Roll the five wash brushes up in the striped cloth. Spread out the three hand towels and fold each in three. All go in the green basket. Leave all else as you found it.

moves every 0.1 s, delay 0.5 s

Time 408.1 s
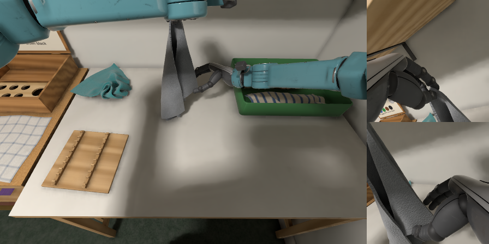C552 R510602366415550482478498598045t515517625i521577625m504577625e585545296 L494550368499584554536550422000t515458623i526448625m504446624e435524298 E500552

Rt499500500i500499500m500498500
Rt500502500i500499500m500499500
Rt501508499i500495500m500497500
Rt500500501i500501500m500500501
Rt500506499i500496500m500497500
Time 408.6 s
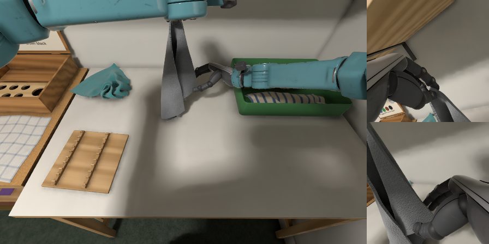C552 R510602366415550482478498598038t516522624i521574625m504575625e585545296 L494550368499584554536550422000t515458623i526448625m504446624e435524298 E500552

Rt499497501i500501501m501500500
Rt500505499i500496500m500497499
Rt500498501i500499500m500498500
Rt500502500i500497500m500499500
Rt501509498i500494499m500497500
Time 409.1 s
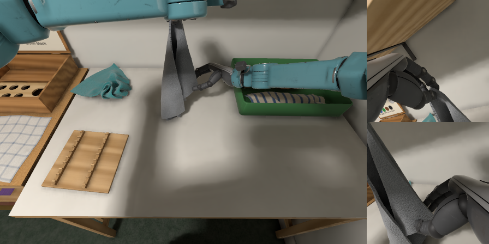C552 R510602366415550482478498598027t516528624i521569625m504572625e585545296 L494550368499584554536550422000t515458623i526448625m504446624e435524298 E500552

Rt500500501i500498500m500496500
Rt500503500i500498500m500498500
Rt499497501i500500501m500499500
Rt500501500
Rt500508498i500495499m500497500
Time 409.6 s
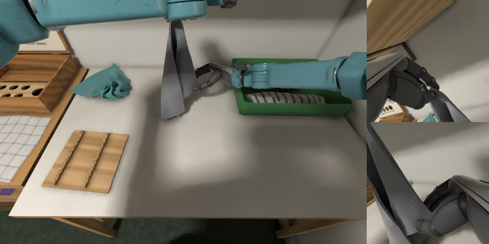C552 R510602366415550482478498598024t515529624i521567625m504569625e585545296 L494550368499584554536550422000t515458623i526448625m504446624e435524298 E500552

Rt500499500i500499500m500499500
Rt500499500i500498500m500496500
Rt500499500i500499500m500499500
Rt501508498i500494498m500498499
Rt500498500i501500500m500501500
